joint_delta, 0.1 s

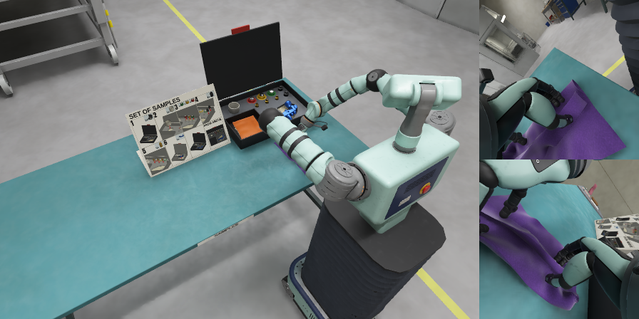R joints 96 29 -123 73 -11 29 84, 504 -14 14, 0 2 -100, 4 100 2, 27, tips 13 20 104, 18 59 105, 3 59 105. L joints 101 30 -124 102 -50 1 138, 378 -22 15, 0 -3 -100, 1 100 -3, 27, tips 13 -20 104, 18 -59 105, 4 -60 105. Torso joints 286. Base. Camera -321 802 1180, 57 -34 -75, -52 -85 0

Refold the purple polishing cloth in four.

R496497501495500501498501t500500500i499500500m500500500 L496500501497499502498501t500500500i500500500m500500500 B500500500
